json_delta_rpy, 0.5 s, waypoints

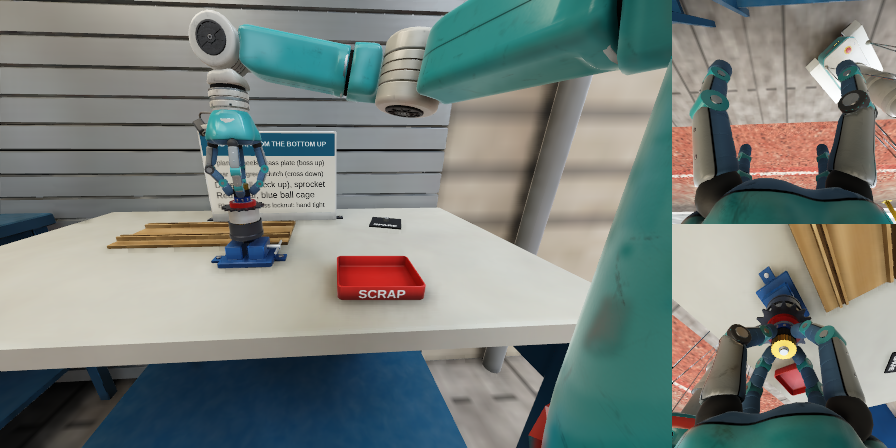R 551 -238 145, 0 0 -100, -49 -87 0, 25, tips 0 -19 123, 19 0 124, 0 19 123, -19 0 124. L 471 249 130, 0 0 -100, 0 -100 0, 126, tips 0 73 123, 73 0 123, 0 -73 123, -73 0 123. Base. Head -46 18. Camera 142 -67 212, 66 -68 -32, -72 -70 0

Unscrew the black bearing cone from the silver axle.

{"right": {"position": {"x": -0.5, "y": -0.1, "z": 0.2}, "rotation": {"roll": 0.2, "pitch": -0.3, "yaw": 37.8}, "grip": 0.06, "thumb": {"thumb_x": 0.0, "thumb_y": 9.0, "thumb_z": -5.2}, "index": {"index_x": -15.3, "index_y": 0.0, "index_z": -8.2}, "middle": {"middle_x": 0.0, "middle_y": -12.7, "middle_z": -6.4}, "ring": {"ring_x": 15.3, "ring_y": 0.0, "ring_z": -8.2}}, "left": {"position": {"x": 0.0, "y": -0.1, "z": 0.1}}}
